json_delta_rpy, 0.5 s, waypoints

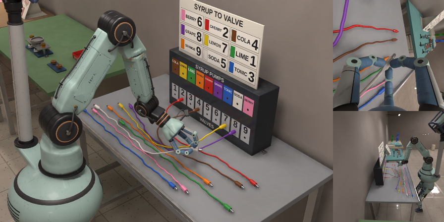R 422 -201 106, 37 -73 -58, -64 -65 41, 12, tips 0 -16 132, 11 6 131, -12 8 133. Base. Camera -477 -1204 1101, 52 68 -52, 79 -61 0

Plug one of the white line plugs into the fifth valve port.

{"arm": {"position": {"x": 58.4, "y": 68.7, "z": 14.7}, "rotation": {"roll": 2.5, "pitch": 0.6, "yaw": 21.8}, "grip": 0.00, "thumb": {"thumb_x": 0.0, "thumb_y": 10.0, "thumb_z": -7.0}, "index": {"index_x": -2.1, "index_y": -2.0, "index_z": -1.0}, "middle": {"middle_x": 10.9, "middle_y": -13.1, "middle_z": -12.0}}}
